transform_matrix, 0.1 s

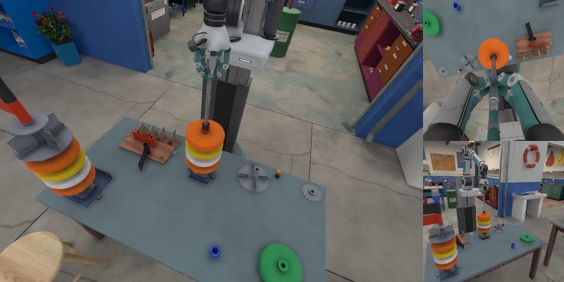R 452 77 584, 0 0 -100, -91 -41 0, 13, tips 0 -14 146, 14 -5 146, 9 12 147, -8 12 146, -14 -4 146. Base. Camera 1009 274 913, -65 -19 -74, -37 93 8
matrix: 0.412 -0.911 0.002 0.452 -0.911 -0.412 -0.001 0.077 0.002 -0.002 -1.000 0.584; gripper: 0.013; thumb: 0.000 -0.014 0.146; index: 0.014 -0.005 0.146; middle: 0.009 0.012 0.147; ring: -0.008 0.012 0.146; little: -0.014 -0.004 0.146
base: 0.000 0.000 0.000

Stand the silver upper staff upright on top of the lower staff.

matrix: 0.414 -0.910 0.002 0.452 -0.910 -0.414 -0.001 0.077 0.002 -0.002 -1.000 0.583; gripper: 0.016; thumb: 0.000 -0.016 0.146; index: 0.016 -0.005 0.146; middle: 0.010 0.014 0.146; ring: -0.010 0.014 0.146; little: -0.016 -0.005 0.146
